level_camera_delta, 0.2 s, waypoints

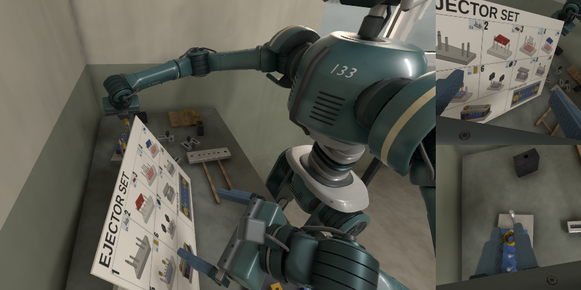R -325 429 750, -23 78 59, 93 0 37, 15. L 5 331 231, -72 40 56, 49 -28 83, 110. Base. Camera 1424, 4 58 81, 100 -7 0

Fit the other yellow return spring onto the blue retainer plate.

R500500499500500500485 L500500500
